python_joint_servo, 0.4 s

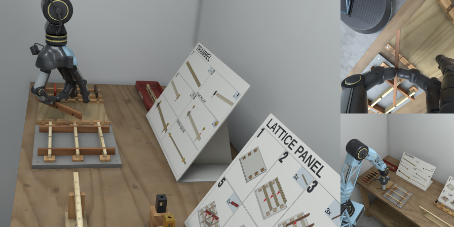R joints 33 20 14 132 -10 29 -35, 496 -171 66, 0 0 -100, 92 39 0, 0, tips 0 -15 158, 30 95 176, 0 9 160, -30 95 176. Torso joints 490. Camera 115 -1386 569, 51 78 -38, 86 -50 11
arm.servo_j([0.583, 0.345, 0.239, 2.299, -0.173, 0.509, -0.608])
arm.gripper.move(0.000)
arm.move_thumb(0.000, -0.015, 0.158)
arm.move_index(0.030, 0.095, 0.176)
arm.move_middle(0.000, 0.009, 0.160)
arm.move_ring(-0.030, 0.095, 0.176)
torso.move(0.490)

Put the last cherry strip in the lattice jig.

arm.servo_j([0.747, 0.381, 0.314, 2.249, -0.225, 0.538, -0.958])
arm.move_thumb(0.000, -0.006, 0.153)
arm.move_middle(0.000, -0.005, 0.152)
